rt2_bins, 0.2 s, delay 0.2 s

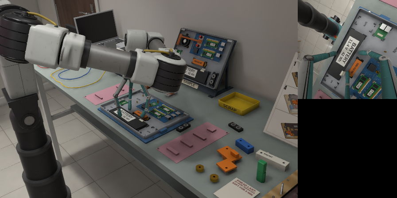R 384 -23 37, -20 -3 -98, 97 9 -21, 86, tips 0 -48 200, 44 25 200, -43 26 200. Base. Camera -90 -1066 680, 42 78 -46, 86 -51 -8

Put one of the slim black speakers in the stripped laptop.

0 159 111 134 137 118 72 164 128 123 129 135 132 129 120 132 129 128 128 128
